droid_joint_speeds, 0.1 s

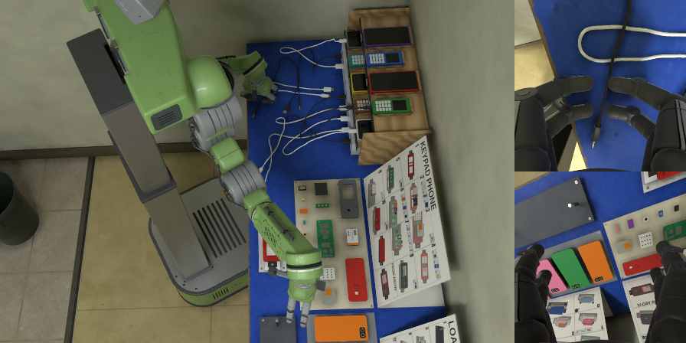R joints 88 -19 80 54 65 -153 -68, 98 -601 1007, 0 0 -100, 70 71 0, 126, tips 18 -74 147, 18 74 147, -18 74 147, -18 -74 147. L joints -24 -33 33 95 131 112 -54, 348 135 810, 15 17 -97, 75 -66 0, 15, tips 18 16 131, 18 -15 131, -18 -16 131, -18 16 130. Torso joints 785. Base. Camera -124 -968 2527, 17 44 -88, 88 -47 -6

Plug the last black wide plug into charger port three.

[0.00, 0.00, 0.00, 0.00, 0.00, 0.00, 0.00, 0.00, 0.000, 0.000, 0.000, 0.000, 0.000, 0.000, 0.000, 0.000, 0.000, 0.000, 0.000, 0.000, 0.10, -0.07, 0.30, 0.11, -0.16, 0.44, -0.40, 0.82, 0.000, 0.020, 0.000, 0.000, -0.020, 0.000, 0.000, -0.010, 0.000, 0.000, 0.010, 0.000, 0.000, 0.000, 0.000, 0.00]
